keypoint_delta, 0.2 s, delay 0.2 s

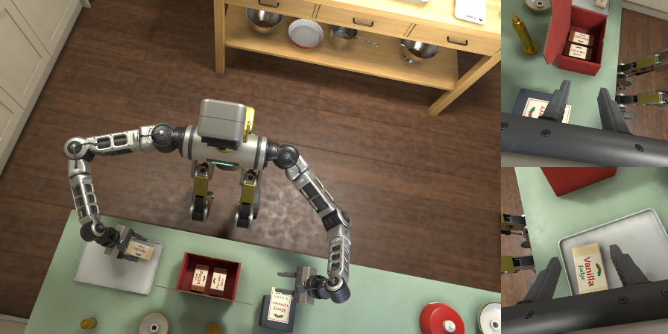R -322 1349 179, 58 80 -18, -29 0 -96, 70. L 192 1186 54, -69 71 12, 18 0 98, 40. Base. Camera 1428, 7 93 36, 100 -8 0

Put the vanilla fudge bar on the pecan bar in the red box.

R509533495499500497504501507 L500500500 B500500500
